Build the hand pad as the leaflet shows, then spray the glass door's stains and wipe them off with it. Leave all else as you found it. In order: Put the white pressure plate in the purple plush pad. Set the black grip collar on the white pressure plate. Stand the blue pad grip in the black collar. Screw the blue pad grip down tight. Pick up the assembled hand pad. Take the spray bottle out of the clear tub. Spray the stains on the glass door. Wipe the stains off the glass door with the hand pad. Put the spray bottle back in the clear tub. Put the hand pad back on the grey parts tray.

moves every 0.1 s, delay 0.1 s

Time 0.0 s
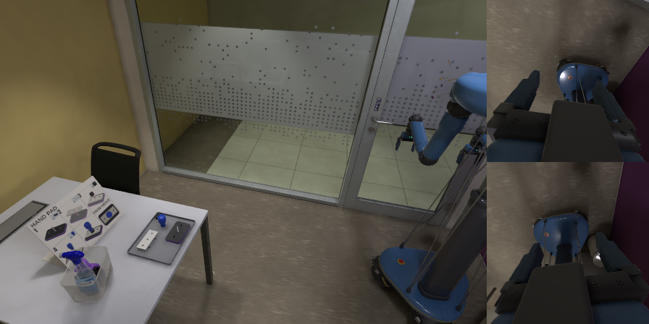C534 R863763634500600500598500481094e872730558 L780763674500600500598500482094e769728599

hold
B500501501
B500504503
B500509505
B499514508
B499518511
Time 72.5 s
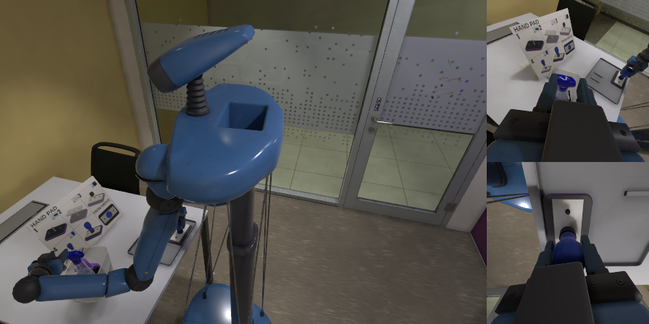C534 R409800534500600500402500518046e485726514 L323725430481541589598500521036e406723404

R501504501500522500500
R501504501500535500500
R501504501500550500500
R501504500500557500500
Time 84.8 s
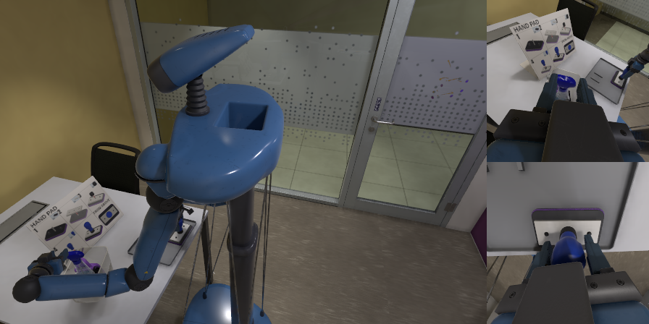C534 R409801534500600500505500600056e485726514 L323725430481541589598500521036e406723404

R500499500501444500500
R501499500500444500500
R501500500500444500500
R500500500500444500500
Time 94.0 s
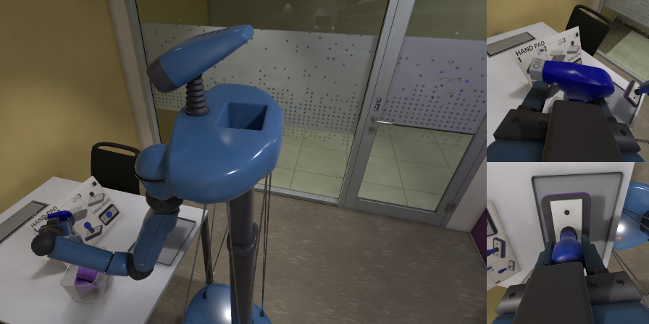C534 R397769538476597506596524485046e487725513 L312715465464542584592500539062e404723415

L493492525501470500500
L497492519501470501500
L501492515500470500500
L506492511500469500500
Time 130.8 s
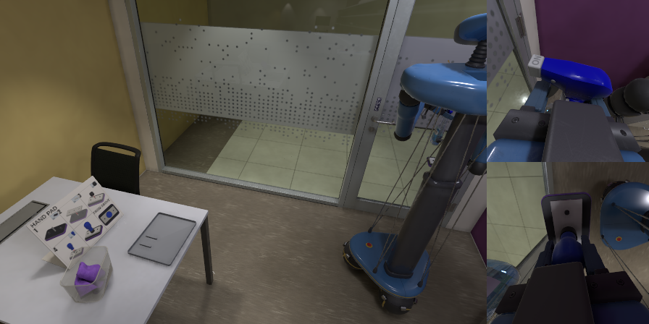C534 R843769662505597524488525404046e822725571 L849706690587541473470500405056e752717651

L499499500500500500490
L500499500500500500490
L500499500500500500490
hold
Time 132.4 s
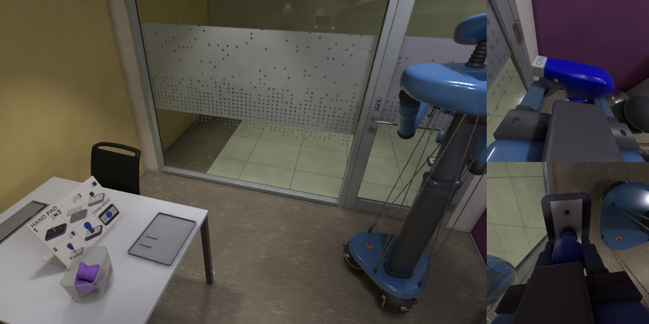C534 R843769662505597524488525404046e822725571 L862701687587541472470500405065e760713653

L537484488500499500497
L528486490
L518490494
L508495497
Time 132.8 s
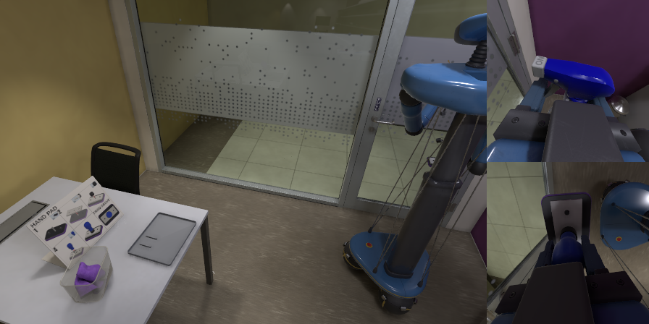C534 R843769662505597524488525404046e822725571 L875696683587541473470500404065e768708653

L502497499
L499499500
hold
hold
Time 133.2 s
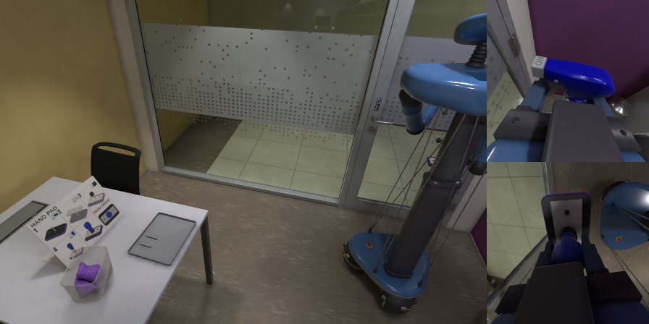C534 R843769662505597524488524404046e822725571 L876695682587541473471500404064e769707653

hold
L499499499500500500490
L499499499500500500490
L499499500500500500490
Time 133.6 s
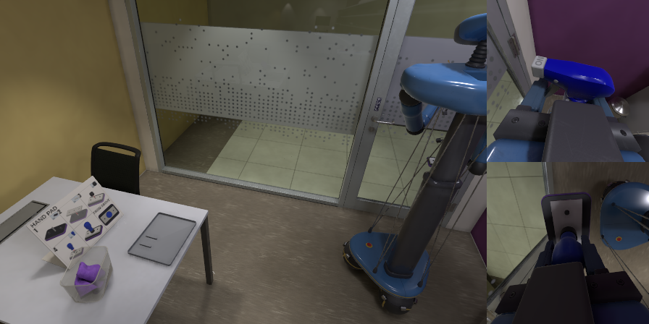C534 R843769662505597524488525404046e822725571 L876695682587541473471500404057e769707653

L499499500500500500490
L499499500500500500490
L500499499500500500490
L500499499500500500490
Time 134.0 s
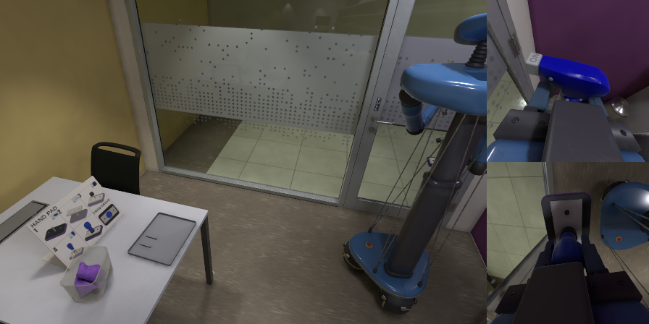C534 R843769662505597524488524404046e822725571 L876695682587541473471500404051e769707653

L499498499500500500490
L499498500
hold
hold
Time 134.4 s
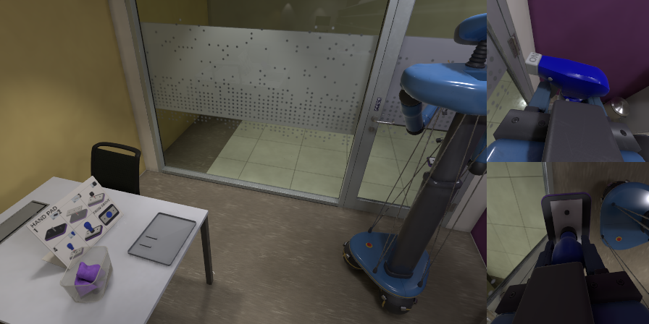C534 R843769662505597524488525404046e822725571 L876695682587541473471500404050e769707653

hold
L499499499500500500504
hold
hold
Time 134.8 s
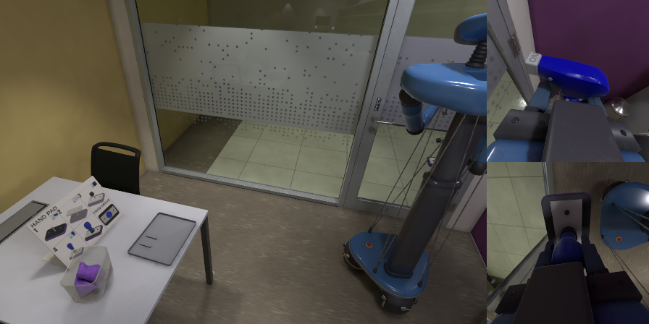C534 R843769662505597524488525404046e822725571 L876695682587541473471500404050e769707653

hold
L489498507501497500500
L477497515501493500500
L464496523500490500500
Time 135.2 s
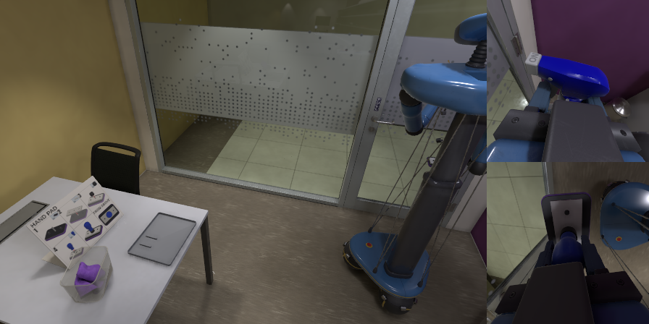C534 R844769662505597524488525404046e822725571 L873695685588541477474500403050e768708653

R499497501 L454496529500487500500
R501490508503500499500 L448495532500485500500
R503480517506500498500 L446495533500484500500
R505469527509499496500 L446495532500485500500
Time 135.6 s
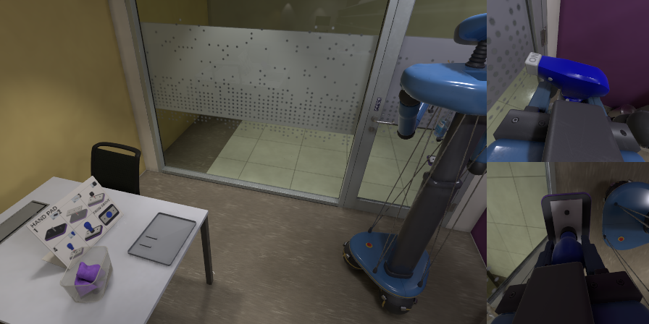C534 R844767664506596527489527405046e822725571 L853693698591541495494500400050e757714652

R507461536511499495500 L445496532500485500500
R508455540513500496500 L445496532500485500500
R508451540514500496500 L444496532500486500500
R507449539514500495500 L443496530500486500500
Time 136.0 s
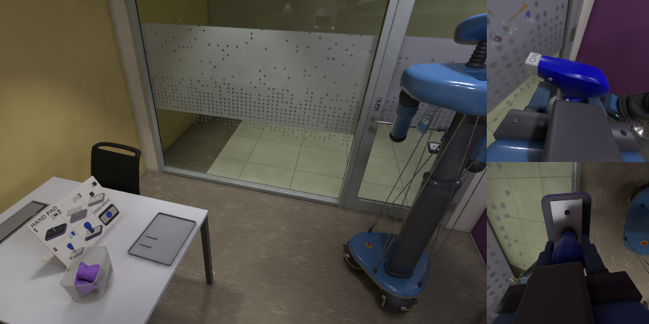C534 R848746682513588545492546412046e826729585 L825691714589541518520500402050e743720651

R506448538514500495500 L442496529500486500500
R505447536514499495500 L442495528501486500500
R505446534514499496500 L441496527501486500500
R505445533514500496500 L441496527500486500500
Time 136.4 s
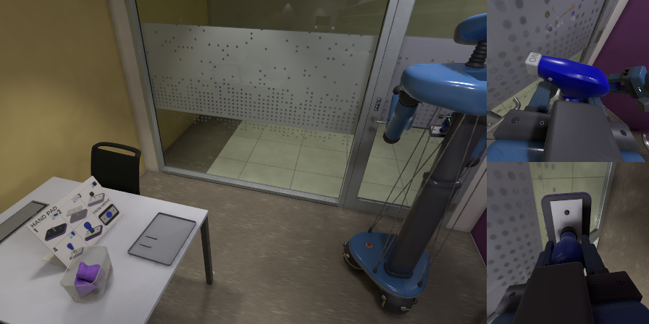C534 R850726697518578561496562422046e828730597 L803690725585541534537500407050e736722651

R504444532514500496500 L441496526500486500500
R504443530514500496500 L440496525500487500500
R503442528515501496500 L439496524500487500500
R503441527515501496500 L439496524500487500500
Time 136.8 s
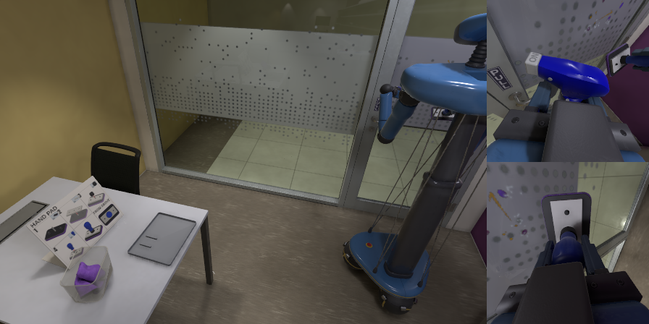C534 R852702711522562575500577436046e831729616 L777689737576541550555500417050e727722651

R503440525514500496500 L440496522500487500500
R502439523514500497500 L444496519500488500500
R502439521515500497500 L451496517500489500500
R502439520515501497500 L464497512501492500500
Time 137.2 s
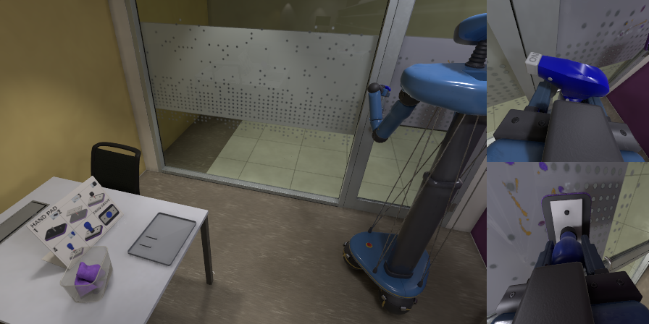C534 R854672723526541587505590456046e834721640 L749687748564541565571500430050e718721654

R502438518515501497500 L477498507501495500500
R501437516515500497500 L490498503
R501437514515500498500 L497498500
R501436512515501498500
